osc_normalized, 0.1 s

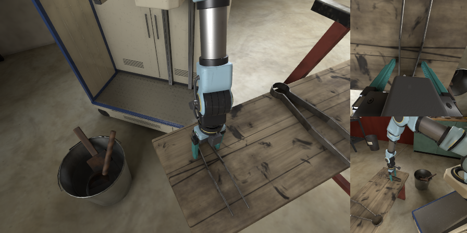R 476 -586 515, 0 0 -100, -71 -71 0, 73. Camera 512 -897 1090, -25 56 -79, 94 35 -5

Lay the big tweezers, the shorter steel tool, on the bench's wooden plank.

[0.000, 0.000, 0.000, 0.000, 0.000, 0.000, -0.83]
